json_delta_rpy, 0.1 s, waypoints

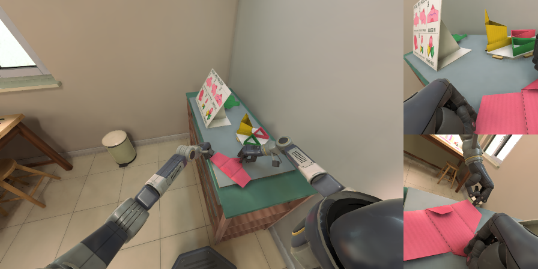R 496 -344 26, 8 25 -97, 54 80 25, 0, tips 21 44 80, 17 51 125, 6 43 74, -10 40 66, -22 38 60. L 578 -189 24, -6 -41 -91, -88 45 -15, 0, tips 21 -44 80, 17 -47 124, 6 -43 75, -10 -40 66, -22 -39 59. Base. Camera 112 -20 675, 70 -17 -70, -23 -97 0

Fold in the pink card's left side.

{"right": {"position": {"x": -0.7, "y": -0.4, "z": -5.6}, "rotation": {"roll": 0.4, "pitch": 0.2, "yaw": 0.0}, "thumb": {"thumb_x": 0.0, "thumb_y": 0.1, "thumb_z": -0.2}, "index": {"index_x": -1.0, "index_y": 4.0, "index_z": 1.0}, "middle": {"middle_x": 0.0, "middle_y": 0.4, "middle_z": 0.9}, "ring": {"ring_x": -0.1, "ring_y": -0.7, "ring_z": 0.6}, "little": {"little_x": 0.0, "little_y": 0.0, "little_z": -0.1}}, "left": {"position": {"x": -34.0, "y": -19.1, "z": 37.9}, "rotation": {"roll": 0.1, "pitch": 0.0, "yaw": 0.0}, "thumb": {"thumb_x": 0.0, "thumb_y": -0.1, "thumb_z": 0.0}, "index": {"index_x": -0.2, "index_y": 0.5, "index_z": -0.3}, "middle": {"middle_x": -0.2, "middle_y": -0.3, "middle_z": -0.1}, "ring": {"ring_x": 0.0, "ring_y": 0.0, "ring_z": -0.1}, "little": {"little_x": 0.0, "little_y": 0.0, "little_z": -0.1}}, "base": {"forward": -0.4, "left": -0.3, "turn_left": 0.0}}
